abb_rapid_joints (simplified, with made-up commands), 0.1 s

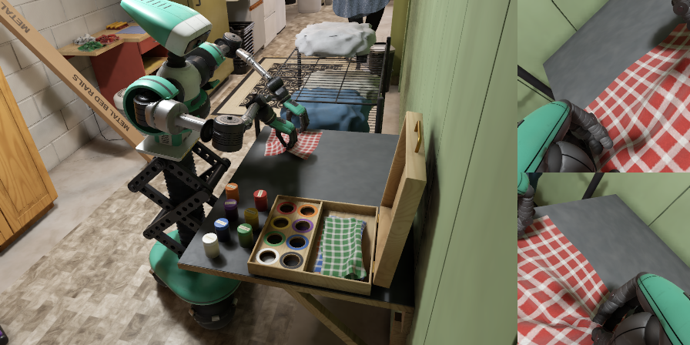R joints 92 16 -99 112 -139 78 -90, 422 104 48, 0 4 -100, 96 26 1, 0, tips 16 43 123, 21 57 125, 4 57 125, -12 53 122, -28 54 109. L joints 76 93 -93 130 49 -36 43, 424 298 16, 3 -4 -100, -97 23 -4, 25, tips 15 -26 124, 21 -64 125, 4 -67 125, -13 -64 122, -27 -65 110. Torso joints 217. Base. Camera 776 -1253 837, -28 79 -55, 96 29 -8
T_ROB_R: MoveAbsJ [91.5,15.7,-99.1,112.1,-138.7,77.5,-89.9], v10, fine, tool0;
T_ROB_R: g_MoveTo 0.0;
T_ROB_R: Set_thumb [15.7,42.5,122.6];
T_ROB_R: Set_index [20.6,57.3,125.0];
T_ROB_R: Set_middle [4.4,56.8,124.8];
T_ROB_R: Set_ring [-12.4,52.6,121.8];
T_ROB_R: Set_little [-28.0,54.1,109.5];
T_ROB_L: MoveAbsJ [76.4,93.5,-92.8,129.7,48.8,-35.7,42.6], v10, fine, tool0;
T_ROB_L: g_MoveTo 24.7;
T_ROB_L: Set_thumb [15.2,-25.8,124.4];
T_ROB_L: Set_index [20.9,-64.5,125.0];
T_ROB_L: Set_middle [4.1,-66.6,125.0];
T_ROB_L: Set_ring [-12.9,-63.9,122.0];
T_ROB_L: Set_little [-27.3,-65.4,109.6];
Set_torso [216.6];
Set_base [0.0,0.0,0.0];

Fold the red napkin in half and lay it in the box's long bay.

T_ROB_R: MoveAbsJ [91.5,15.7,-99.1,112.0,-138.7,77.5,-89.9], v10, fine, tool0;
T_ROB_R: g_MoveTo 0.3;
T_ROB_R: Set_thumb [15.7,47.4,120.7];
T_ROB_R: Set_index [20.4,53.9,123.7];
T_ROB_R: Set_middle [4.5,54.5,123.9];
T_ROB_R: Set_ring [-12.4,53.0,121.8];
T_ROB_R: Set_little [-28.0,54.0,109.5];
T_ROB_L: MoveAbsJ [76.2,93.2,-93.0,129.4,48.1,-35.3,43.0], v20, fine, tool0;
T_ROB_L: g_MoveTo 18.4;
T_ROB_L: Set_thumb [15.3,-30.2,123.6];
T_ROB_L: Set_index [20.9,-63.8,124.8];
T_ROB_L: Set_middle [4.1,-66.3,125.0];
T_ROB_L: Set_ring [-12.9,-62.9,122.0];
T_ROB_L: Set_little [-27.5,-64.5,109.6];
Set_base [0.0,0.1,0.0];
